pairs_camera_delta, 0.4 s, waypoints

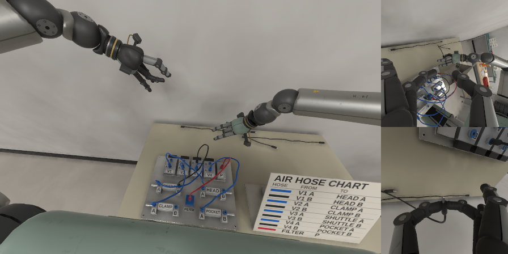R 197 36 666, -32 37 87, -94 0 -35, 5, tips 0 -13 128, 23 78 145, 0 10 130, -23 78 145. L -100 -184 464, 78 29 55, 60 -10 -79, 30, tips 0 24 145, 23 -100 131, 0 -23 147, -23 -101 130. Base. Head 6 49. Camera 1555, 0 -65 -76

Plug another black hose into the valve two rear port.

R: position x=-21 y=-22 z=-14 rotation rx=+12.5 ry=-12.8 rz=-19.8 grip=-5 thumb thumb_x=+0 thumb_y=+13 thumb_z=-8 index index_x=+0 index_y=+1 index_z=-1 middle middle_x=+0 middle_y=-22 middle_z=-16 ring ring_x=+0 ring_y=+0 ring_z=+0 | L: position x=+0 y=+0 z=+0 grip=+1 thumb thumb_x=+0 thumb_y=+1 thumb_z=+0 index index_x=+0 index_y=-3 index_z=-3 middle middle_x=+0 middle_y=+0 middle_z=+0 ring ring_x=+0 ring_y=-1 ring_z=-1 | head pan=+0.1 tilt=-0.1
